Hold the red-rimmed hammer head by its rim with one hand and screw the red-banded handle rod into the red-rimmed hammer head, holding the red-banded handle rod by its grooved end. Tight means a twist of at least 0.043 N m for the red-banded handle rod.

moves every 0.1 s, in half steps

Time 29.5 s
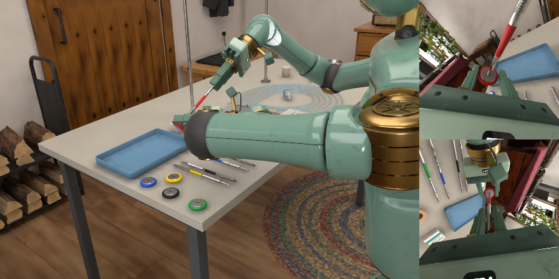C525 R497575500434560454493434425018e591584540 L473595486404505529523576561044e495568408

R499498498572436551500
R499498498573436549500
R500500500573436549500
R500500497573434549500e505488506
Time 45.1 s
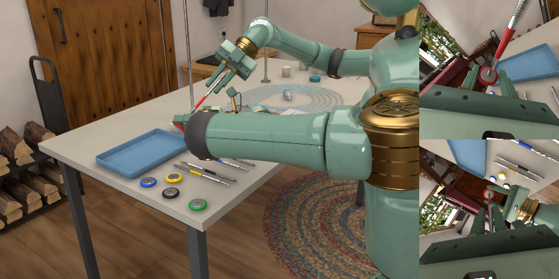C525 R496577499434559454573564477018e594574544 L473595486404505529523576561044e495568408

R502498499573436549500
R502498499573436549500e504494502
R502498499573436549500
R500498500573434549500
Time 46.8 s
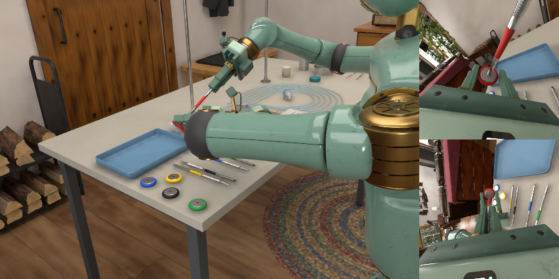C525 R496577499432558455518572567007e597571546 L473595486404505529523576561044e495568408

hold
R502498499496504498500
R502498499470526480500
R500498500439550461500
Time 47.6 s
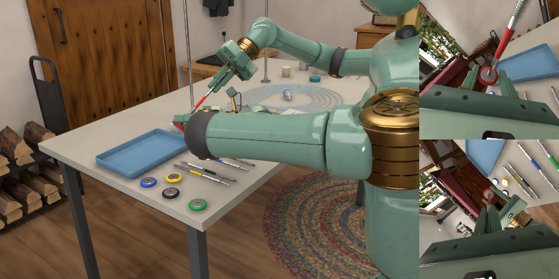C525 R496577499432559456569572490007e595575545 L473595486404505529523576561044e495568408

R502498499423564453500
R502500499423564453500
R502498499425564452500
R500498497426564453500
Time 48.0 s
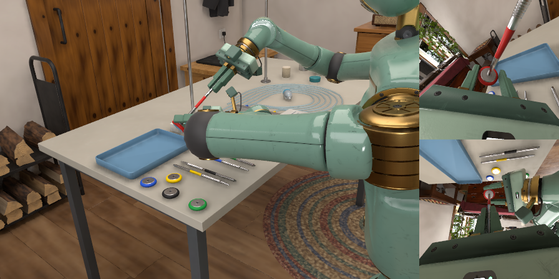C525 R496577499433559455565519427007e594578543 L473595487404505529523576561044e495568408

R500498497426564453500e491528489
R502498499423564453500
R500500500423564453500
R500498500426564453500
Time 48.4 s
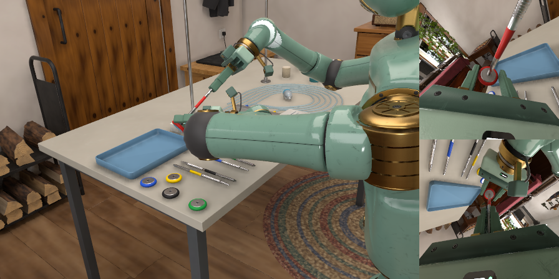C525 R496577499433559455518454413007e592583541 L473595486404505529523576561044e495568408

R500498497426564453500
R500500497426564453500
R502500499425564452500
R500500500425564452500
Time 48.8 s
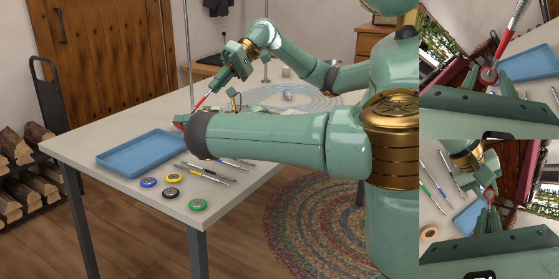C525 R496577498432558455459420457007e589588538 L473595486404505529523576561044e495568408

R500500500425564452500e481526479
R500500497427564451500
R500500497427564451500
R502500499426562453500
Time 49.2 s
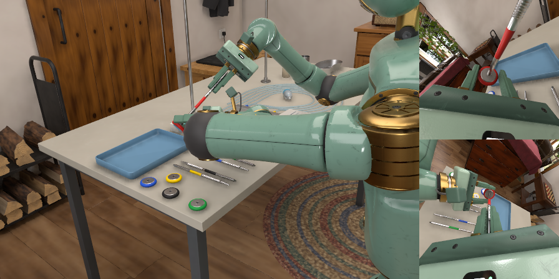C525 R496577498432558455427438530007e586593533 L473595486404506529523576561044e495568408

R502500499426562453500
R500500497425564449500
R500500497425564449500e476522468
R500500497425562452500
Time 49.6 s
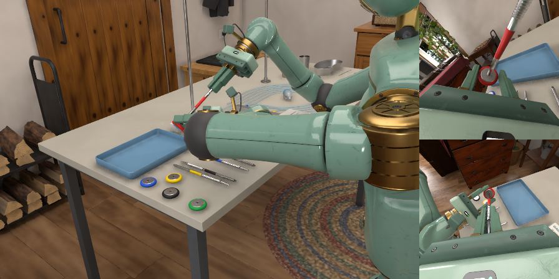C525 R496577499432559456444497583007e582598528 L473595486404505529523576561044e495568408

R500500497425562452500
R500500497430558455500
R500500497456536473500
hold
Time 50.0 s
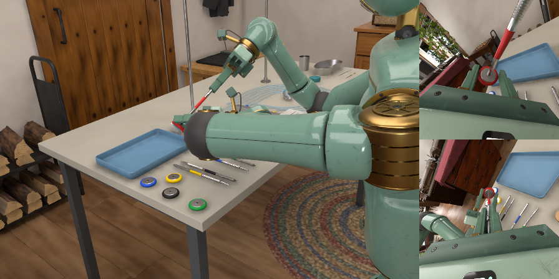C525 R496577499432559455486549586007e578601522 L473595486404505529523576561044e495568408

hold
hold
R500500497500500500511
hold
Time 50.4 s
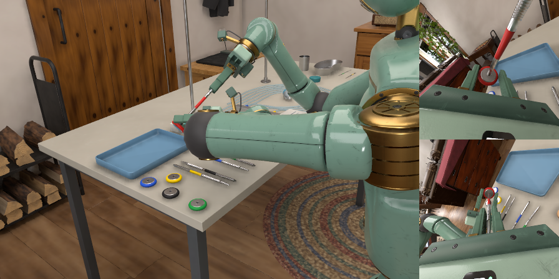C525 R496577498432559456487550586018e578601522 L473595486404505529523576561044e495568408

hold
hold
R502496499517484512500
R503496500547458532500
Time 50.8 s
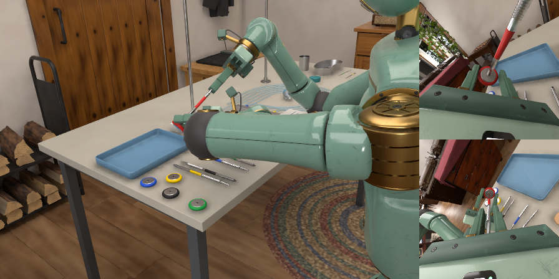C525 R496577498432558455476540588018e578601522 L473595486405505529523576561044e495568408

R503498500567442544500
R500498500572438548500
R500498500575436548500
R503498500576436550500e518482524
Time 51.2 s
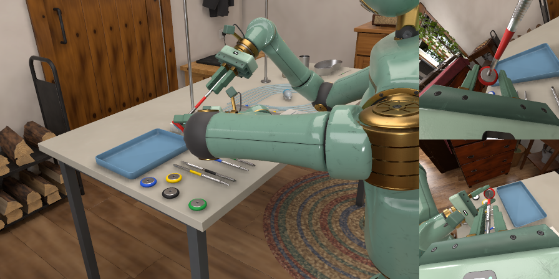C525 R496577499433559455432475569018e583596529 L473595486404505529523576561044e495568408

R503498500573436549500
R502498499573436549500
R502498499575436548500
R502498499575436548500
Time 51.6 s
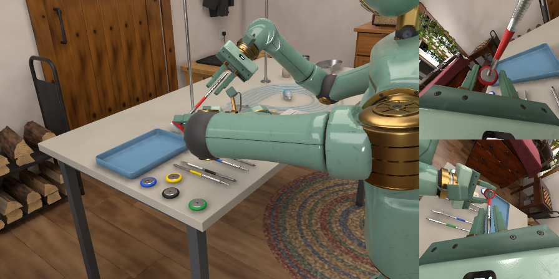C525 R496577498433559455433426504018e587592534 L473595486404505529523576561044e495568408

R500496500573436549500
R501498502573438549500
R503498500573436549500
R502498499575436548500
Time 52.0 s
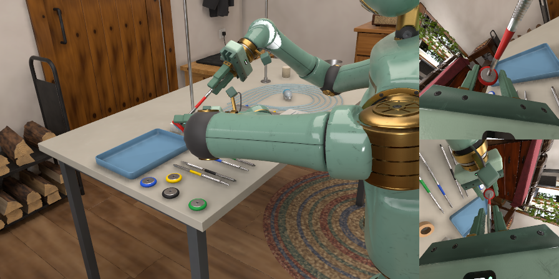C525 R496577499432558455478426437018e590586539 L473595486404505529523576561044e495568408

R502498499575436548500
R502498499575436548500e510484510
R502498499573436549500
R502498499573436549500
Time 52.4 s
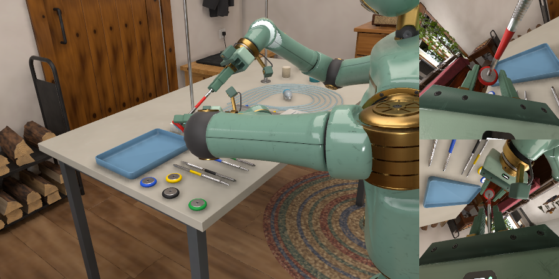C525 R496577498432558455537474411018e592582541 L473595486404505529523576561044e495568408

R500498500575436548500
R500498500575436548500
R502498499575436548500
R502498499574436547500
